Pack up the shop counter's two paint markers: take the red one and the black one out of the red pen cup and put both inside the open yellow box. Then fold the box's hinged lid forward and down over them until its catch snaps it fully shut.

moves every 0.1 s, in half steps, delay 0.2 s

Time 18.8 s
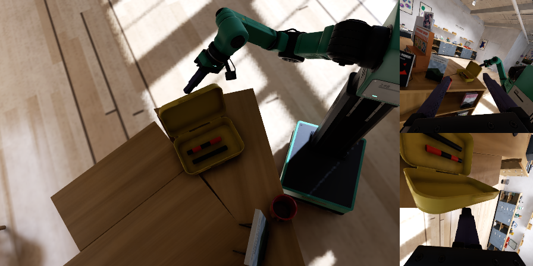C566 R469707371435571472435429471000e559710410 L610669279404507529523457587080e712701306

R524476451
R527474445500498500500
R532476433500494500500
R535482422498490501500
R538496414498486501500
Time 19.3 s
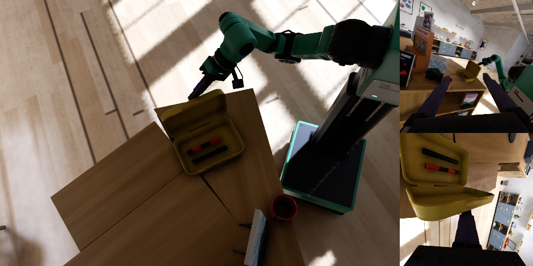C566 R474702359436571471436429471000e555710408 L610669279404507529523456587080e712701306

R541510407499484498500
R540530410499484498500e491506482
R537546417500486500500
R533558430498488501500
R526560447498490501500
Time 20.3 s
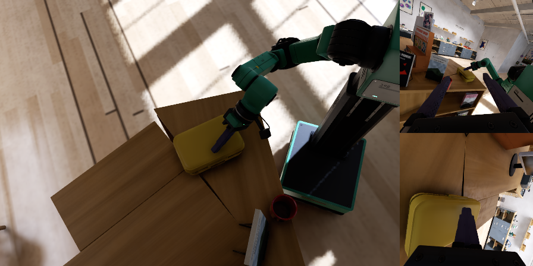C566 R490719324442571460442429460000e553711404 L611669279404507529523457587080e712701306

R500526504
R498522505
hold
hold
R498496505e493502492
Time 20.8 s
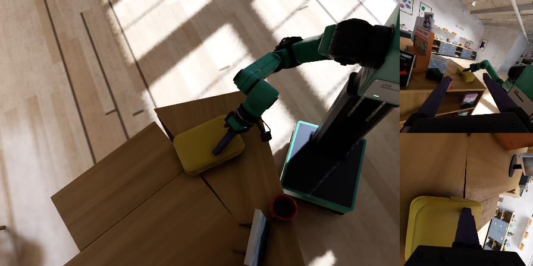C566 R490722323441569459443428461000e556712405 L611669279404507529523457587080e712701306

R498474505503500496540e480498488
R501440506501500497540e465490485
R509416509502500499540e453482480
R518408513500500500540e450476484
R523414517500500500540e450462500
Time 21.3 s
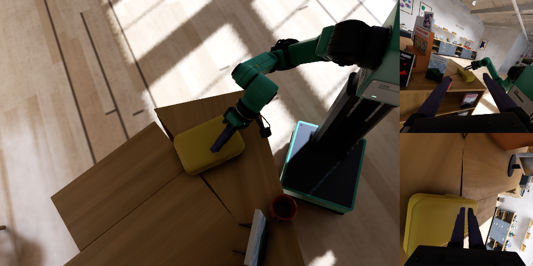C566 R490713324442571460442429460022e552711403 L610669279405507529523456587080e712701306

R522432515500500500533e458460507
R516454512e470466507
R508476507e484480504
hold
hold
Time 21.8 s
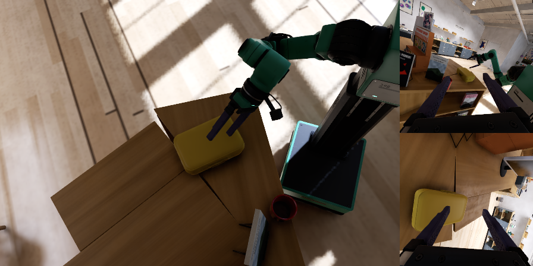C566 R495696327442571460442429460079e541703403 L611669279404507529523457587080e712701306

hold
R502498504
hold
hold
hold
hold
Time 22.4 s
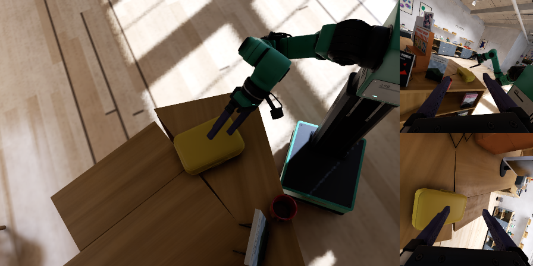C566 R495695327442571459442429460079e541702403 L610669279404507529523456587080e712701306

hold
hold
hold
hold
hold
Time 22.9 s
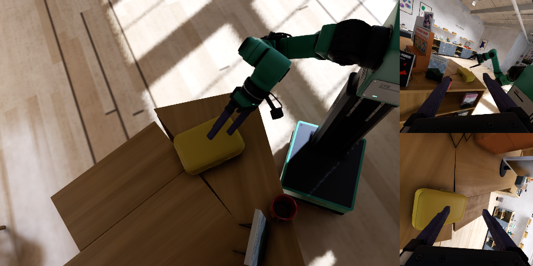C566 R495695327442571460442429460079e541702403 L610669279404507529523456587080e712701306

hold
hold
hold
hold
hold
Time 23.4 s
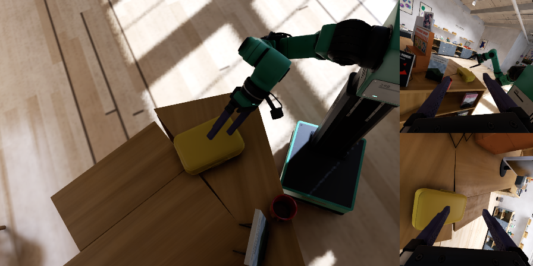C566 R495695327442571460442429460079e541702403 L610669279404507529523456587080e712701306

done
